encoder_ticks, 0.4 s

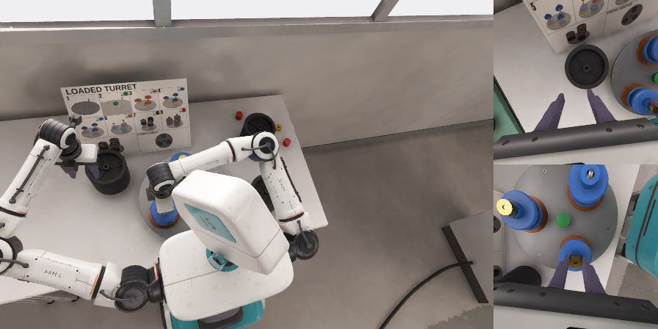R joints 112 -9 -89 92 -68 86 10, 297 125 150, 0 0 -100, -100 1 0, 30. L joints 122 61 -103 98 107 -103 25, 438 346 204, 0 0 -100, -20 -98 -1, 57. Torso joints 329. Base. Camera -26 146 1196, 35 -30 -89, -28 -94 20
3326,1949,1031,3091,1276,3032,2163,30,3435,2747,881,3162,3263,873,2334,57,329,0,0,2048

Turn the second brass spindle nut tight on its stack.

3388,1945,980,3091,1336,2975,2703,19,3435,2747,881,3162,3263,873,2333,57,329,0,0,2048
